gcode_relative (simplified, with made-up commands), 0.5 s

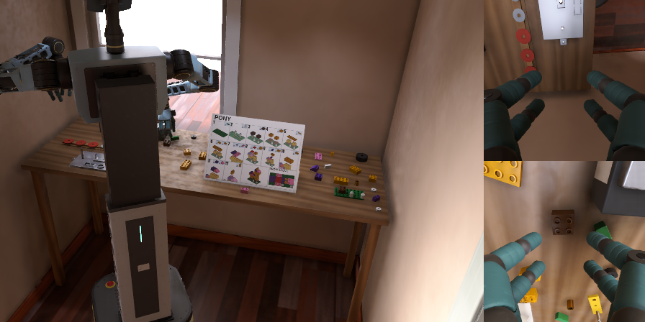R 447 -272 872, -8 -13 -99, 88 -48 -1, 46, tips 18 -31 131, 19 31 131, -19 31 131, -19 -31 131. L 449 199 1124, 0 0 -100, -79 61 0, 47, tips 19 31 131, 19 -32 131, -19 -31 131, -19 31 131. Base. Camera -1543 205 1904, 79 -35 -50, -38 -92 5

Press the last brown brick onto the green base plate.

T1 G91 G1 X-3.7 Y-4.4 Z-19.4 A-0.5 B0.0 C0.5 S37.5
T1 M100 (thumb) 0.0 5.0 -1.0
T1 M100 (index) 0.0 -7.3 -1.0
T1 M100 (middle) 0.0 -7.8 -1.1
T1 M100 (ring) 0.0 6.5 -1.3
T2 G91 G1 X0.0 Y0.0 Z0.0 A0.0 B0.0 C0.0 S47.3
